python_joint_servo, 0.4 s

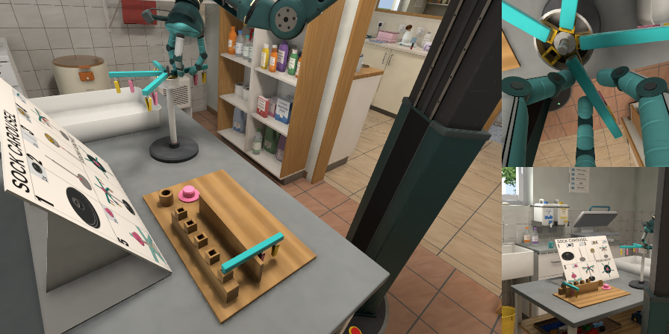R joints 14 40 76 43 -112 94, 587 -57 244, 11 -2 -99, -4 -100 2, 28, tips 0 -21 152, 20 11 153, -20 12 153. Torso joints 838. Base. Camera 378 701 449, -1 -83 -56, -99 -5 9
arm.servo_j([0.248, 0.693, 1.323, 0.754, -1.960, 1.639])
arm.gripper.move(0.028)
arm.move_thumb(0.000, -0.021, 0.152)
arm.move_index(0.020, 0.011, 0.153)
arm.move_middle(-0.020, 0.012, 0.153)
torso.move(0.838)
base.move(0.000, 0.000, 0.000)

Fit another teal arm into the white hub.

arm.servo_j([0.234, 0.619, 1.545, 0.782, -1.958, 1.683])
arm.gripper.move(0.031)
arm.move_thumb(0.000, -0.025, 0.153)
arm.move_middle(-0.019, 0.012, 0.153)
base.move(0.000, 0.000, 0.001)
